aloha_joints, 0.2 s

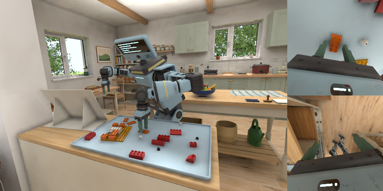R joints 136 69 -100 124 -81 93 -91, 408 -321 144, -1 0 -100, -57 -82 1, 110. L joints 104 91 -88 120 -96 80 -28, 367 466 29, 1 0 -100, 83 55 1, 50. Torso joints 395. Base. Camera 712 1222 407, -42 -89 -21, -90 44 -5
[1.821, 1.596, -1.533, 2.092, -1.670, 1.396, -0.480, 0.45, 2.368, 1.205, -1.747, 2.161, -1.407, 1.615, -1.581, 1.00, 0.395, 0.000, 0.000, 0.000]

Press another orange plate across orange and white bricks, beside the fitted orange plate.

[1.803, 1.589, -1.543, 2.088, -1.688, 1.373, -0.479, 0.38, 2.368, 1.205, -1.747, 2.161, -1.407, 1.615, -1.581, 1.00, 0.395, 0.000, 0.000, 0.000]
